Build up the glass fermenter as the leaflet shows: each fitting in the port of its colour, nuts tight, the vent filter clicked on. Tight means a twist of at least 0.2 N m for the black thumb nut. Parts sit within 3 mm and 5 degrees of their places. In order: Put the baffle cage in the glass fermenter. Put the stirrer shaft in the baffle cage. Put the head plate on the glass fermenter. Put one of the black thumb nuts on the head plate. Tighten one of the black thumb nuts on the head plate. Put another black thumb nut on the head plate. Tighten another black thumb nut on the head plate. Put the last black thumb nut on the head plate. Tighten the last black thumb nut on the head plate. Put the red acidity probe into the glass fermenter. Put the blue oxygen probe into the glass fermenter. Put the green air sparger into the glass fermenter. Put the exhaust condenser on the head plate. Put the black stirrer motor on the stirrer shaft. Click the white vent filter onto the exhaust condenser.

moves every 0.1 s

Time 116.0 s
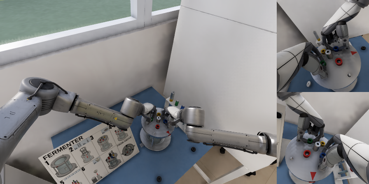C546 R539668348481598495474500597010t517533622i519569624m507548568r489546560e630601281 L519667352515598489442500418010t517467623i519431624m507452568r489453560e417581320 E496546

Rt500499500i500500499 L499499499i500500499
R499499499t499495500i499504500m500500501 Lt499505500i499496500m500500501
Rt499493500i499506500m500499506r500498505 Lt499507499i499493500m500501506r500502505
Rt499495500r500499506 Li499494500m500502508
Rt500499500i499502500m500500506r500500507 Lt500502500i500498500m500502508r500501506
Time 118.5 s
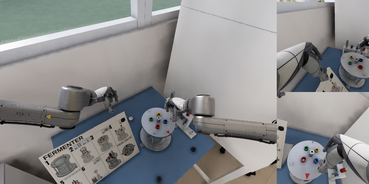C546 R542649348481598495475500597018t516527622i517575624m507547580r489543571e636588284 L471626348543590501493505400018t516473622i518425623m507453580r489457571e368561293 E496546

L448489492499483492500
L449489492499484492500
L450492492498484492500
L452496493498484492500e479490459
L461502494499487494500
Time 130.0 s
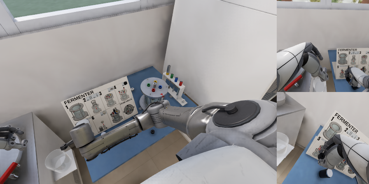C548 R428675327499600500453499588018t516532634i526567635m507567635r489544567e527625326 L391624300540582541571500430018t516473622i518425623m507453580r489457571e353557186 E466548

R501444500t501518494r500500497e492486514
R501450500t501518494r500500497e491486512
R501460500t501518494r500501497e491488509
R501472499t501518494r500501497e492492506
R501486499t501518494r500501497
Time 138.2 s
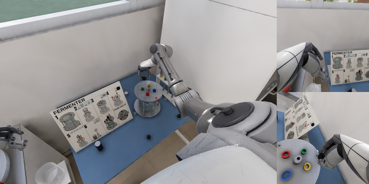C549 R511654419499600500402499518018t515532634i526566635m507566635r489547560e556618335 L391624300540582541572500430018t516473622i518425623m507453580r489457571e352557185 E466548

Rt497518494 L500499499
R499498499500500499500t497518495
Rt497518494
Rt497518494
Rt497518494
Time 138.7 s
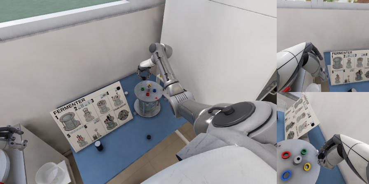C549 R511654419500600500402500518018t516532634i526566635m506566635r489547560e550619334 L391624300540582541571500430018t516473622i518425623m507453580r489457571e352557185 E466548

R497499499t497518494
R492498498t497518495
R489498497501500500500t497518495
R490498497t497518495
R493499497t497518494
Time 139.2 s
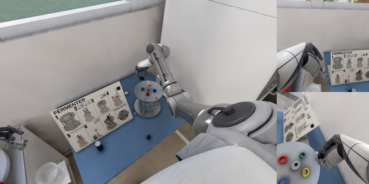C549 R507654419500600500402500518018t515532634i526566635m506566635r489547560e549620334 L391624300540582541571500430018t516473622i518425623m507453580r489457571e353557185 E466548

Rt497518494
Rt497518494
Rt496518494
Rt496518494
Rt496518495
Rt496518495
Rt496518495
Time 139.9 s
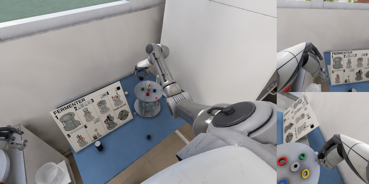C549 R506654419500600500402500518018t515532634i526566635m506566635r489547560e548620334 L391624300540582541571500430018t516473622i518425623m507453580r489457571e353557185 E466548

Rt496518494
R501499499t496518494
Rt496518494
Rt496518494
R501499499t496518494
Rt496518494
R501500499t496518495
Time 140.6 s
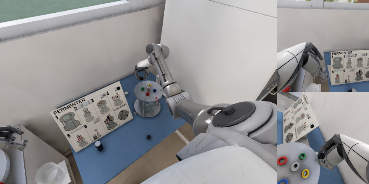C549 R506654419500600500402500518018t515532634i526566635m506566635r489547560e548620334 L391624300540582541571500430018t516473622i518425623m507453580r489457571e353557185 E466548

R501504499t496518495
R501509499t496518495
R501512498t496518494
R501512498t495518494
R501510499500500500500t495518494e494499500
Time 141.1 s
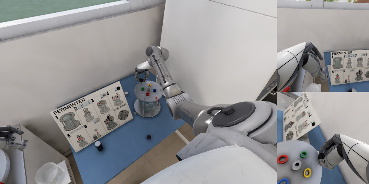C549 R507659418500600500402500518018t515532634i526566635m506566635r489547560e548621333 L391624300540582541571500430018t516473622i518425623m507453580r489457571e353557185 E466548

R501508499t495518494
R500504499t495518494
Rt495518494
Rt495518495
Rt495518495
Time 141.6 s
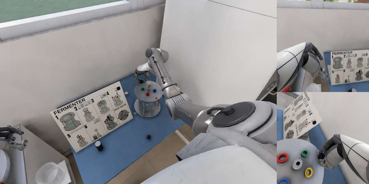C549 R507662419500600500402500518018t516532634i526566635m506566635r489547560e547621333 L391624300540582541571500430018t516473622i518425623m507453580r489457571e353557185 E466548

R501500499t496522493i499491497m500488495
R501501498t498534486i498485494m499482492
R502502498500504500500t498528489i498487495m499486493
R502501498500522500500t499509498i499496499m500495498
R502500498500543500500t500499500i499500500m501500500
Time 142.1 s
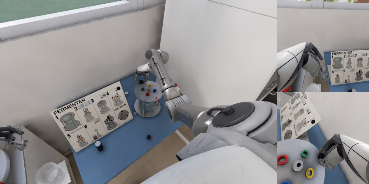C549 R507662418500600500403500523017t516533634i527566635m505566634r489547560e547624330 L391624300540582541571500430018t516473622i518425623m507453580r489457571e353557185 E466548

R502500498500555500500e472529461
R502500498500558499500e470524464
R501500498500558499500t500501500e484517473
R501501498500557499500t500504499m500498499r500496511e493510483
R501501499501557499500t501511498i498494499m500495498r500497508e495502494
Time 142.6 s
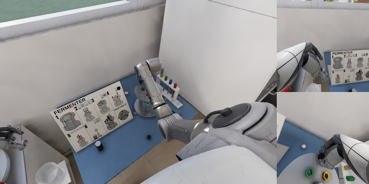C548 R507662418499600499471501596021t515532634i526568636m506569635r489546562e538635314 L392624300540582541571500430018t516473622i518425623m507453580r489457571e353557185 E466548

R501501499501558499500t501516496i498491498m500492497r500499504e490496505
R500500499501557499500t501518495i498490497m500490497r500500497e484489515
R501500499500557499500t501515496m500491497r500500497e473483521
R501500500500558499500t501512497i498492498m500493498r500501497
R501500500500554499500t500508498i499495499m500496499r500501498
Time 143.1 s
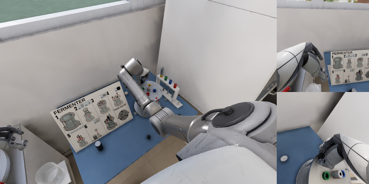C548 R507662418499600500566501575018t516533634i526567636m507567635r489544565e527629320 L391624300540582541572500430018t516473622i518425623m507453580r489457571e353557185 E466548

R500500499500537499500t500504499i500499500m500499500r500500501
R501500499499514499500t500501500i500501500m500501500
R502500499499484499500t500500499i500501500
R503500499500459500500i500501500m500501500e540522486
R503500498500446500500t500499500i500501500
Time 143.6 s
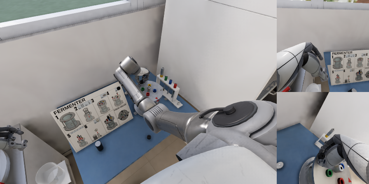C549 R507662418500600500570500571022t515531634i526569636m506569636r489544566e527628321 L392624300540582541571500430018t516473622i518425623m507453580r489457571e353557185 E466548

R503499499500442500500t500498500i500503500m500503500e558517489
R502499500500442501500t499494500i499508499m500506499r500499502
R501499500500442502500t499495500i499507499m500506500r500499504
R501499500500442502500i499504499m500504500
R502498500500442502500t500502500i500497500m500498500r500500504
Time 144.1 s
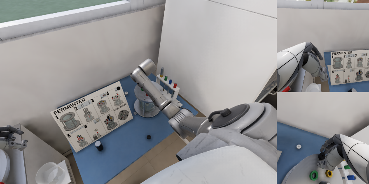C548 R507663418502600499476501597034t515526634i526577635m506576635r489543569e554632319 L391624300540582541571500430018t516473622i518425623m507453580r489457571e353557185 E466548

R502497500500443502500t501505500i500494500m500495500
R502497500500443502500i500496500
R502497500499443502500t501504500i500495500m500495500
R502497500499447502500t501503500i500496500m500496500
R501496501499463503500i500499499m500498499
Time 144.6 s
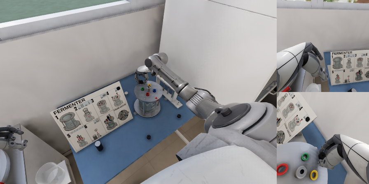C549 R507663418502600501406502533023t515532634i526571636m506570636r489543571e570615335 L391624300540582541572500430018t516473622i518425623m507453580r489457571e352557185 E466548

R500497500499486502500t501514496i499494498m500493497r500500498
R501497498499517501500t502525491i498489496m500489495r500500497
R501497498500542500500t503529488i498486496m500487494r500500497e502528473
R500497497500554501500t503529488i498485495r500500497
R499497498501557501500t503528488i498483495m499486494r500500497
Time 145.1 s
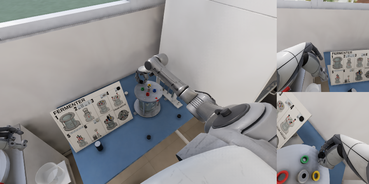C549 R507663418500600499422501562018t516535633i526570635m507568634r489543568e570621328 L391624300540582541571500430018t516473622i518425623m507453580r489457571e352557185 E466548

R498497498501557500500t502527489r500500497e460533472
R498497499501558499500t502525491i497485496m499487495r500500497
R498497499501558499500t502522492i497487496m500490496r500501497
R498497499501558499500t501519493i497490497m500492497r500501497
R499498500501558498500t501515495i498493498m500495498r500501497
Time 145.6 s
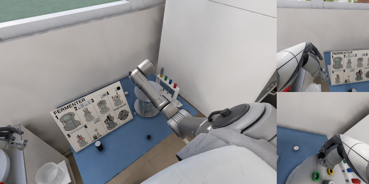C548 R507663418498600499511501599018t516534634i526569635m506567634r489544563e547633318 L391624300540582541572500430018t516473622i518425623m507453580r489457571e353557185 E466548

R499498500500558498500t500512496i498494498m500496498e440486512
R499498500500557498500t500511497i499495498m500497499r500501498
R500497500500554498500t500508498i499496499m500498499r500501499
R500497500500537498500t500503499i500499500m500499500r500500501
R500497500500518498500t500501500i500501500m500499500
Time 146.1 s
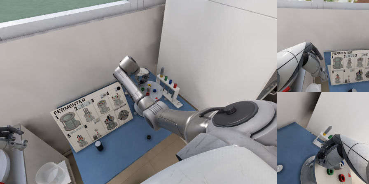C549 R507663418499600500585501552020t516533634i526569635m506568635r489545561e522624324 L392624300540582541572500430018t516473622i518425623m507453580r489457571e353557185 E466548

Rt500499500i500501500m500500499
Ri500501500m500500499
R501499500500500500500i500501500m500501499
R501499500t500498499i500503500m500503500
Rt499494500i500505500m500507501r500499503
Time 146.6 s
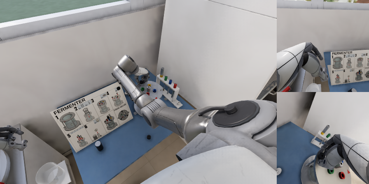C548 R506662418500600500588500548024t515531634i526571635m506570634r489545562e520623326 L391624300540582541572500430018t516473622i518425623m507453580r489457571e353557185 E466548

R501499499i500504500r500499506
R501499499500496500500r500499506
R502500499500478500500t500499500r500500505
R502500499500458501500r500500503e538523484
R503499499500446501500r500500503
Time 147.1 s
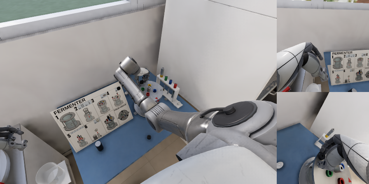C549 R507662418500600500576500564034t514525634i526575635m506576635r489544569e528628322 L392624300540582541571500430018t516473622i518425623m507453580r489457571e353557185 E466548

R503498499500442501500m501500500
R503499499501442501500e557509493
R502500500501442501500
R502499500500443502500
R502498500500442502500i500499500m500498500
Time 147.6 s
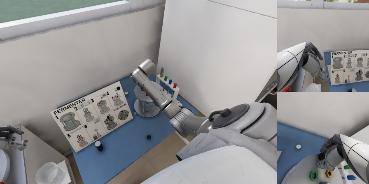C548 R506663418502600500476501597034t515526634i526575635m507576635r489544571e556631320 L391624300540582541571500430018t516473622i518425623m507453580r489457571e353557185 E466548

R502498500500442502500t501504500i500496500m500495500
R502498500499443502500
R502497500499443502500i500496500m500495500
R502497500499446502500t500503501i500496500m500496500e503461538
R501496500499463503500i500496500m499500500
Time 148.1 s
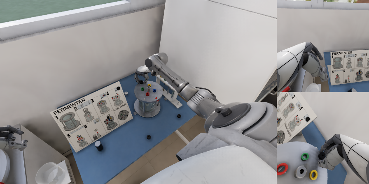C548 R507663418502600501409502541025t515529634i526571635m507571636r489544571e571614335 L391624300540582541572500430018t516473622i518425623m507453580r489457571e352557185 E466548

R500496499499486502500t500503501i500501500
R501497498499518501500t500502499i499498499m500497499
R502498498500542500500t501510497i499495499m500493498r500500497
R501499497500554500500t501515495i499491498m500491497e493536466
R500499498501557500500t501518494i499489497m499490496r500500497
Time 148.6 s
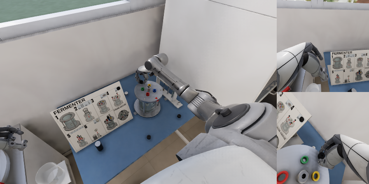C548 R507662418501600499422501562019t516534634i526570636m507569635r489544569e571620329 L391624300540582541571500430018t516473622i518425623m507453580r489457571e352557185 E466548

R499499499501558500500t501519493i498488496m499488495r500500497
R499499499501558500500t501519493r500500497
R499499499501558499500t501520494i498488497m500489496r500500497
R499499499501558498500t501520493r500500497
R500499499501558498500t501521493r500501497
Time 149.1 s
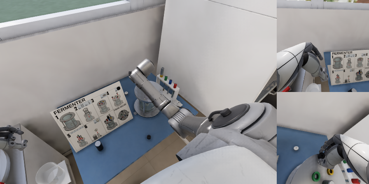C548 R507662418499600499511501599018t516533634i526568635m506567635r489544565e548632319 L391624300540582541572500430018t516473622i518425623m507453580r489457571e353557186 E466548

R500499499500557498500t501518494i498491497m500491497r500501497
R500499500500557498500t501515495i498492497m500493497r500501497
R500499500500554498500t500510497i499495498m500495498r500500499
R500499499500538498500t500504499i500499500m500498499r500500501
R500499499500515499500t500501500i500501501m500501500
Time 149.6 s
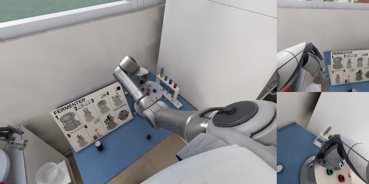C548 R507662418499600500585501553019t516532634i526568635m506567635r489545562e522624325 L392624300540582541572500430018t516473622i518425623m507453580r489457571e353557185 E466548

R501499500500483499500t500501500e515508496
R502499499500458500500t500500499i500501500m500501500
R502499499500446500500t500499500
R502499499500443501500t500498500i500503500m500503500e555515488
R502499500500442501500t499494500i500507499m500507499r500499503
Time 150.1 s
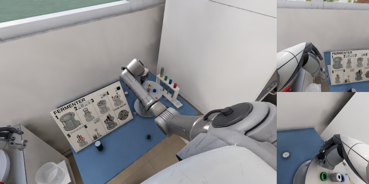C548 R506662418501600499537500593023t515530634i526571636m506570635r489545563e539632319 L391624300540582541571500430018t516473622i518425623m507453580r489457571e353557185 E466548

R502499500500442501500t499495500i499506499m500507499r500499505
R501499500500443502500m500504500r500499506
R502499500500443502500t500502501i499497501m501499501r500500506
R502498500500442502500t501505501i500494501m501497501r500500504
R502498500500443502500i500496500m500496500
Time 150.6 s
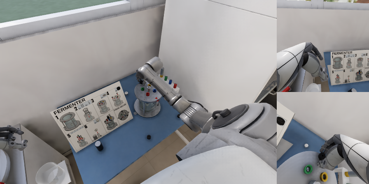C548 R507663418502600500440502580030t515528634i525574636m507574635r489544571e566626325 L391624300540582541571500430018t516473622i518425623m507453580r489457571e353557185 E466548

R502497501499443503500t501506500i500495500m500495500
R502497501499446503500t500501500i500498500m500498500
R501495501499463503500t501509497i499493498m500496498r500500499
R500496499499483502500t502519493i499488496m499491496r500500497
R501497499499495501500t502525491i498487496m499489496
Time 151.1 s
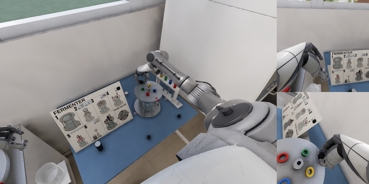C549 R507663418500600500402500519020t516533634i526569635m507569634r489544570e571610338 L391624300540582541572500430018t516473622i518425623m507453580r489457571e353557185 E466548

Rt502526491i498486496m499490496r500500497
Rt502526490i497485495m500490496r500500497
R500497498t502525491r500500497
R500497498500504500500t501521493i498486496m500492497r500500497
R500497498500522500500t501519493i499487496r500501497e503516486
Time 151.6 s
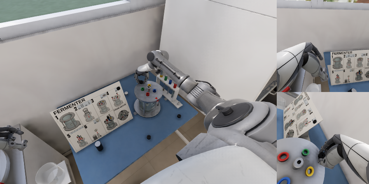C549 R507663418500600499402500520018t516534634i525569635m506568634r489544566e571610338 L391624300540582541572500430018t516473622i518425623m507453580r489457571e353557185 E466548

R500498498500543499500t501517495i499489497m500494498r500501497
R500498498501554499500t500515495i498491497m500495498r500501497
R499497498501557500500t500513496m500496498r500501497e477537467
R499498499501557500500t500511497i498492498m500496499
R499498499501558499500t500510497m500497499r500501499
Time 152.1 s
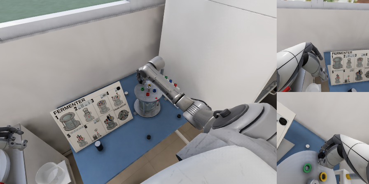C549 R507663418499600498444501583019t516534634i526569636m506569634r489545561e565627323 L391624300540582541571500430018t516473622i518425623m507453580r489457571e352557185 E466548

R499498499501558498500t500511497r500501499
R499498499501558498500t500511497
R500498499501557498500t500511497i499494498
R500498500501557498500t500510497m500498499
R500498500500558498500t500510497e441479518
